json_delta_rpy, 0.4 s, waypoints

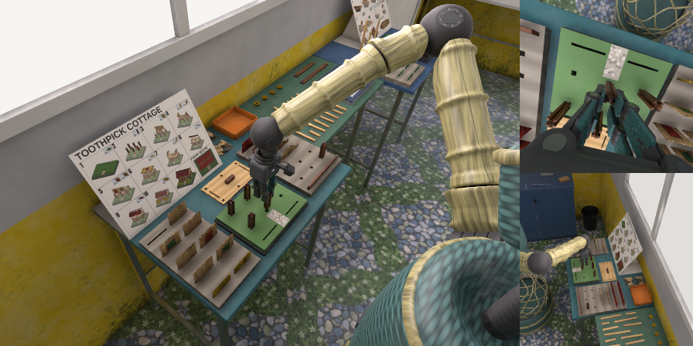R 618 -144 105, 0 0 -100, -9 100 0, 15. Camera 193 370 890, 45 -52 -72, -74 -68 3

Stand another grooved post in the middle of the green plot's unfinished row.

{"arm": {"position": {"x": 0.0, "y": 0.0, "z": -10.0}, "rotation": {"roll": 0.3, "pitch": -0.8, "yaw": 0.3}, "grip": 0.00}}
